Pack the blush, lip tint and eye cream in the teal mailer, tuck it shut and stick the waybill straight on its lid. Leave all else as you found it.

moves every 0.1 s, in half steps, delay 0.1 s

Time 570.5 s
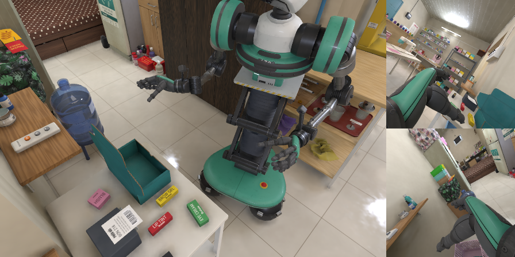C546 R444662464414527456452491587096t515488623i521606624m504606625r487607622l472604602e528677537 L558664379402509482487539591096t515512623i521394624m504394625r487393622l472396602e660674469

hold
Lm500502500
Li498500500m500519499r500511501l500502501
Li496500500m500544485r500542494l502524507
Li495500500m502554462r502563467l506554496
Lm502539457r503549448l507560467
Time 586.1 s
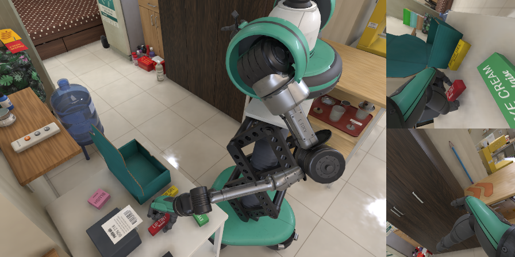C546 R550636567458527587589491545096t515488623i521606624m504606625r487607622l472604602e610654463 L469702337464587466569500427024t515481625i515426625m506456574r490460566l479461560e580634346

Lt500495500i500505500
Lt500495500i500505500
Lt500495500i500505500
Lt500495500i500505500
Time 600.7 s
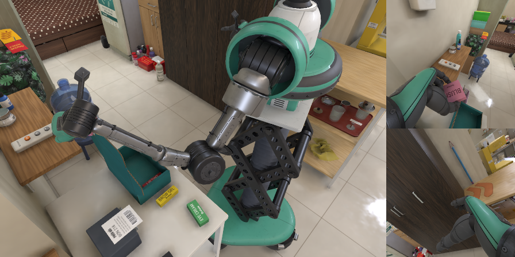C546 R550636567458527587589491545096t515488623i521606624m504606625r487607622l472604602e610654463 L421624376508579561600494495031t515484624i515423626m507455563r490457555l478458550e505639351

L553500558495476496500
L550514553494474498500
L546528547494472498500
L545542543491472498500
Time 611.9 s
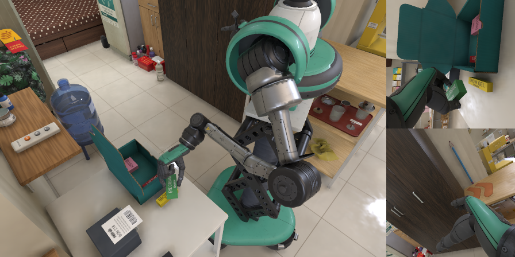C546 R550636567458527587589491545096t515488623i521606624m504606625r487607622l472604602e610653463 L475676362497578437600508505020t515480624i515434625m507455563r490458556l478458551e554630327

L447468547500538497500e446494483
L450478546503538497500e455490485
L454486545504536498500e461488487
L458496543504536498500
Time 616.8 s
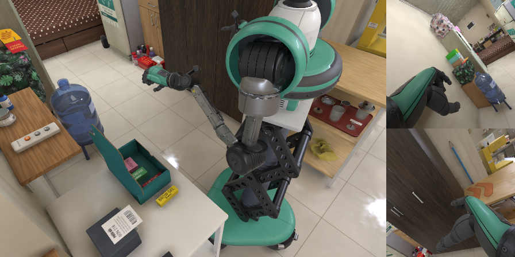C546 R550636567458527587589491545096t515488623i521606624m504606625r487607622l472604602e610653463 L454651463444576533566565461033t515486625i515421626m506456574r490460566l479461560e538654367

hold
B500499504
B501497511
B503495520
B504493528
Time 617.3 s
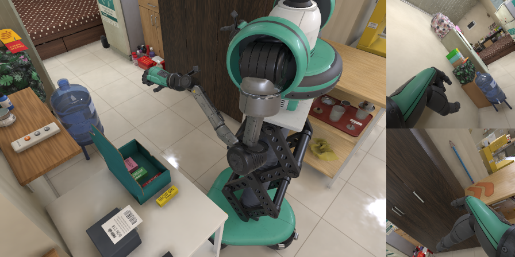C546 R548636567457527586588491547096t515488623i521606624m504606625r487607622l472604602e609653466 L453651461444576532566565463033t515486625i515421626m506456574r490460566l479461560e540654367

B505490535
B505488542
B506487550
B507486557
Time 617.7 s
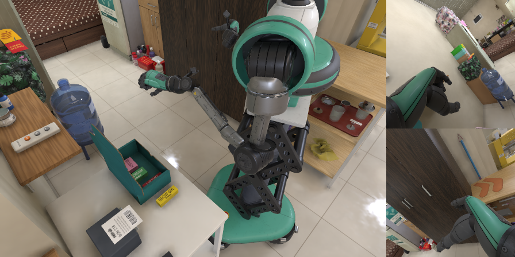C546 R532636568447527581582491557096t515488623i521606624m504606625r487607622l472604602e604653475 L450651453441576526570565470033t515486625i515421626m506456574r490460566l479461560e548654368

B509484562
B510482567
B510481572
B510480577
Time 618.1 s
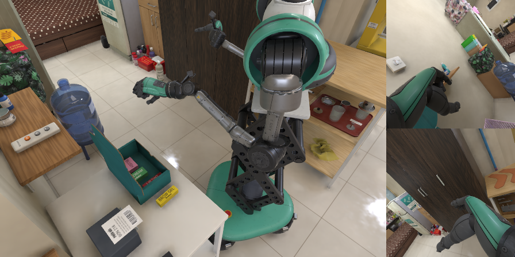C546 R507636566433527569570490571096t515488623i521606624m504606625r487607622l472604602e594653489 L447651437437576514575565484033t515486625i515421626m506456574r490460566l479461560e559654373

B511479580
B512479583
B512479584
B512478585
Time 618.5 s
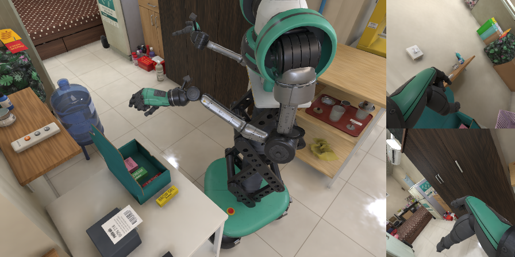C546 R476636557419527552551491585096t515488623i521606624m504606625r487607622l472604602e578653502 L449651417435576499576565502033t515486625i515421626m506456574r490460566l479461560e573654382

B512478585
B512478585
B512479584
B511479581
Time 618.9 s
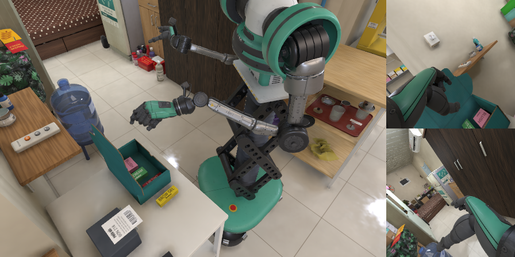C546 R446636539408527530528491596096t515488623i521606624m504606625r487607622l472604602e559653512 L455651397438576482573565521033t515486625i515421626m506456574r490460566l479461560e583654394

B511480578
B510481574
B510482570
B508483565
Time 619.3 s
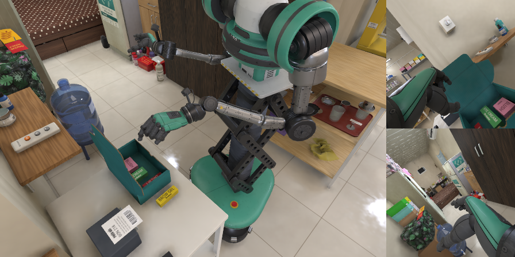C546 R423636517404527508506491599096t515488623i521606624m504606625r487607622l472604602e541653516 L464651381443576469567565537033t515486625i515421626m506456574r490460566l479461560e590654406

B508484560
B507486553
B506488546
B505490539
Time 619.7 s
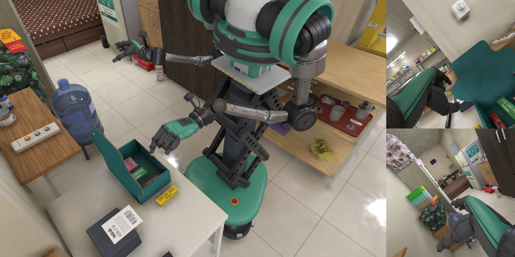C546 R410636498404527492489491599096t515488623i521606624m504606625r487607622l472604602e527653517 L474651371449576460560565548033t515486625i515421626m506456574r490460566l479461560e594654416

B504492531
B503494523
B502496515
B501498507
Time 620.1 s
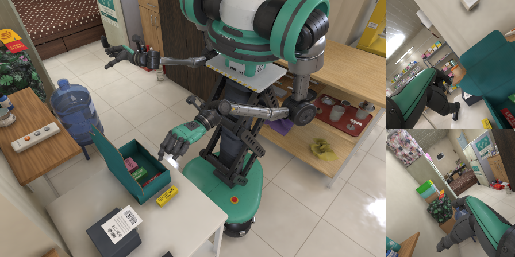C546 R405636487405527484480491598096t515488623i521606624m504606625r487607622l472604602e521653516 L479651366453576456555565553033t515486625i515421626m506456574r490460566l479461560e595654421

hold
hold
R500502500e492502509 L500502500
R500514500e469512539 L500514500e490516523
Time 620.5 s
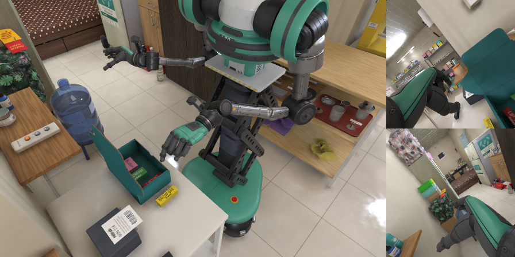C546 R405636486405527483480491597096t515488623i521606624m504606625r487607622l472604602e520654517 L480651365453576455555565553033t515486625i515421626m506456574r490460566l479461560e595654421

R500530500e445524564 L499530502e485534539
R499544502e435532570 L499546502e484546544
R499552502e449534554 L499550502500500500500e485548539
R500552500e474536528 L500550500e484546537
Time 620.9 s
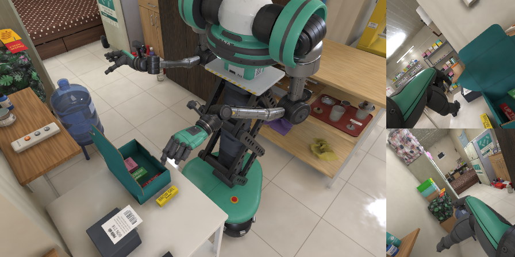C546 R405643486405527483480491597096t515488623i521606624m504606625r487607622l472604602e509659530 L479659365454576455555564553033t515486625i515421626m506456574r490460566l479461560e591663430

R500546500e493540508 L501546498e485544532
R500538500e498542499 L501542498e487542528
R500530500e497542497 L502530501e485542524
R500516500e494534498 L500514500e485532521
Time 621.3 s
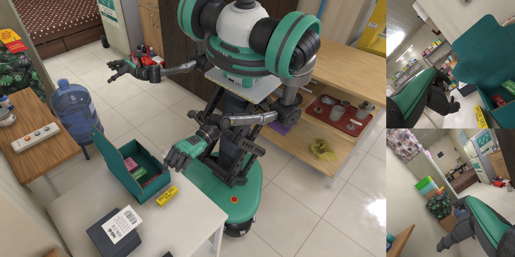C546 R405652486405527483480491597096t515488623i521606624m504606625r487607622l472604602e508666531 L479668365453577456555564553033t515486625i515421626m506456574r490460566l479461560e589669435

L499502502e488514514
R500496500 Le496500507
R502498501
hold
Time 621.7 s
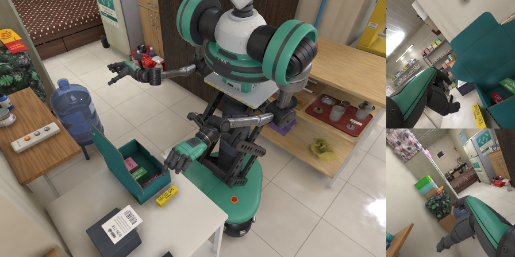C546 R405654486405527483480491597096t515488623i521606624m504606625r487607622l472604602e507670531 L479669365453576455555565553033t515486625i515421626m506456574r490460566l479461560e587673438

hold
hold
Ri501500500r500492501l500499501
Ri502500500m501500500r500462496l502480507
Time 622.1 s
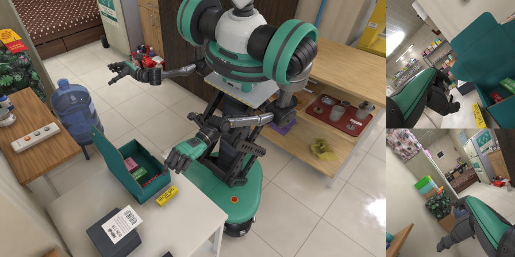C546 R405654486405527483480491597096t515488623i521606624m504606625r487606622l472604602e507670531 L479670366454576455555564553033t515486625i515421626m506456574r490460566l479461560e587673438

Rm502500500r502438471l505448498
Ri502500500m502500500r502449450l507439471
Rr503477453l505462452
Rl502489465
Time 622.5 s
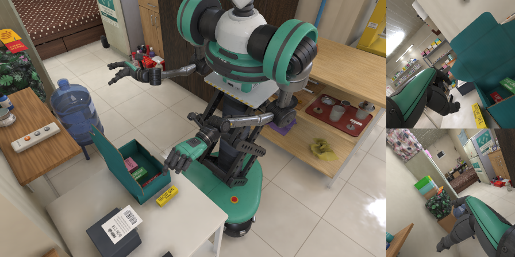C546 R405654486405527483480491597096t515488623i523605624m506606625r489544592l477550598e507670531 L479670366453576455555564553033t515486625i515421626m506456574r490460566l479461560e587673438

Rl500501484
Rr500500498
Rr500500499 Li500498500m500500501
Rl500500499 Lt500506501i502492501m500499511
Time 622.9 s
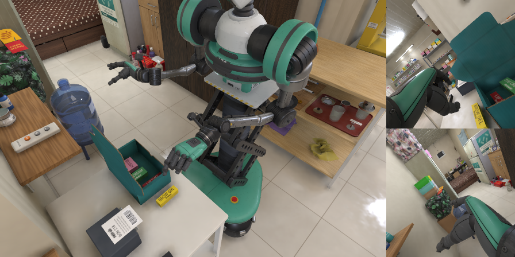C546 R405654486405527483480491597096t515488623i524605624m506606625r490540567l479539561e507670531 L479670366453576455555564553033t515486625i515421626m506456574r490460566l479461560e587673438

Lt500515501i505483501m499486535
Lt500522499i505481500m499463546
Lt500519498i506484498m501443535
Li504491498m502454514
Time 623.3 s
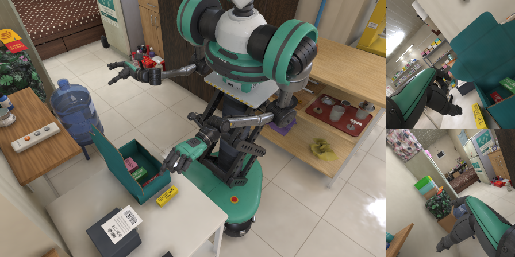C546 R405654486405527483480491597096t515488623i524605624m506606625r490540566l478539560e507670531 L479670366454576455555564553074t515505625i520401626m505431619r490460566l479461560e587673438

Lm501474501
hold
hold
R501504490506494500500t500505501i500491501m500494500 L485482505497502503500t500493501i500505501m500506500e496504483
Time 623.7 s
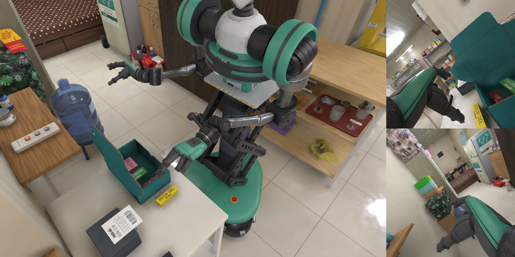C546 R405654486405527483480491597096t515488623i524605624m506606625r490540566l478539560e507670531 L479670366453576455555564553096t515512623i523395625m506394625r490460566l479461560e587673438

R501508477511486499500t500511501i500486501m500489500 L468464512495502506500t500487502i500511501m500512500e490506462
R501510464517478502500t500512501i500487500m500488500 L452448519495502506500t500484501i500513500m500512500e477508444
R504512459520472501500t500513500i500489500m500488500 L444440523498502506500t500487500i500510500m500512500e463506429
R504514456523470501500t500512500i500488500m500488500 L438434523498502506500t500489500i500511500m500512500e450504417
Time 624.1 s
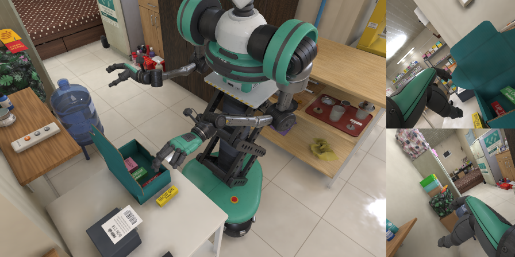C546 R405656480408528474469481593077t515500624i524590625m506594625r490540566l478539560e506668536 L472661369450573454553568550074t515497625i523408625m506407625r490460566l479461560e582675427

R504516456521468503500t500513500i500488500m500488500 L435432523t500488500i500512500m500512500e439496411
R503516453521468503500t500512500i500488500m500488500 L434430525499500502500t500487500i500511500m500512500e426486411
R505514454522468505500t500511500i500495500m500488500 L432428524i500511500m500511500e419474413
R506512453522468505500t500504500i500496500m500495500 L431430522t500498500i500502500m500502500r500500499l500500499e415464414
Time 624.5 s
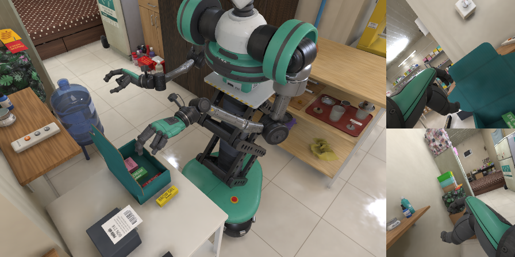C546 R406659470415532459449467579046t515515624i524575625m506578625r490540566l478539560e502664542 L458647374448571453552570549044t515482625i523422626m506422625r490460566l479461560e567672408

R508512454522468505500t500502500m500496500 L432432521i500502500m500501500r501500500l501500500e416454420
R506514456520468507500t500499500i500499500m500499500 L437442515t500501500i500502500m500501500r500499500e421448432
R506514456519468508500t500506499i499496499m500496499r500500499l501500499 L443452512503502500500t500495499i500505499m500504499r500500499l500500499e432448444
R508512457519468508500t500502500i500499500m500499500 L451468508503500497500t500498500i500502500m500502500r499500500l499500500e444452458
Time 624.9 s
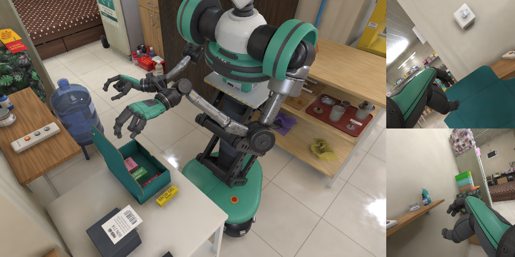C546 R408662460424536446435453560039t515519624i524573625m506573625r490540566l478539560e495661548 L444634378448572453552570549040t515481625i523427626m506426625r490459566l479461560e550662394

R509512455519468508500t500504500i500498500m500498500 L459484502504500495500t500497500i500502500m500501500e456456468
R511512457519468508500t500499500i500501500m500501500 L464500496507500492500t500501500i500499500r500500501l500500501e468462473
R510510458521468510500i500501500r500500501 L472510492507498492500l501500500e475468476
R508510460519468511500t500499500 L484508494t500501500e488482487
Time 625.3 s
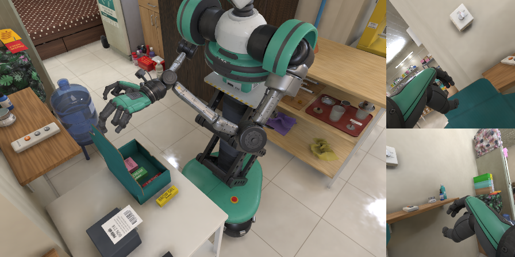C546 R411665450435540435428441536035t515522624i524571625m506572625r490540566l479539559e488656552 L435632378452576455555566552036t515478624i523428625m506427625r490460566l478461560e543653388

R510510458518468510500 L494502498501500498500
R511508459518466510500
R511508462518466510500
R511508462518468510500
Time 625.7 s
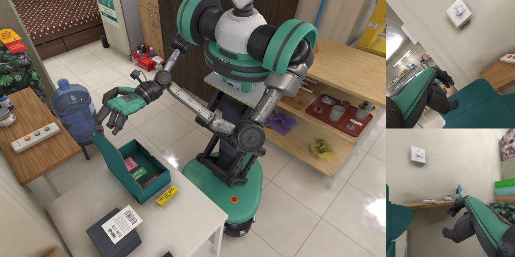C546 R413667441449545427427432509036t515521624i524572625m506572625r490540566l479539559e479651553 L434633377453577456556564553037t515479624i523428625m506427625r490460566l479461559e542652387

R511510462518468510500
R511508462519468511500
R511506465518468513500
R513506466516468511500
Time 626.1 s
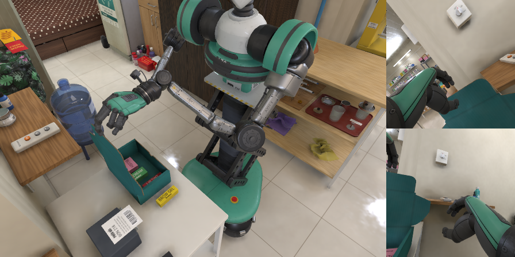C546 R416669433461551423432427487036t515521624i524572625m506572625r490540566l479539559e473648553 L434633377453577456556564553037t515479624i523428625m506427625r490460566l479461559e542653387

R513506466518466510500
R513504466518466510500
R515502468518468510500
R513502469518468510500
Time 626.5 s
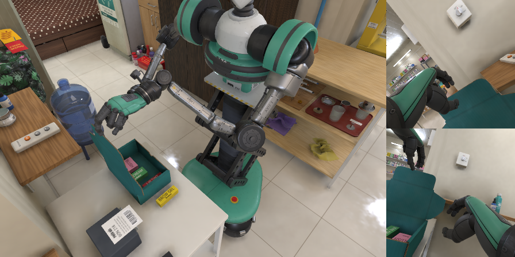C546 R419671425477559423447426459036t515521624i524572625m506572625r490540566l479539559e463643551 L434633377453577456556564553037t515479624i523428625m506427625r490460566l479461559e542653387

R515502470519468511500
R515504473519468511500
R515504473519468511500
R515506476519468511500
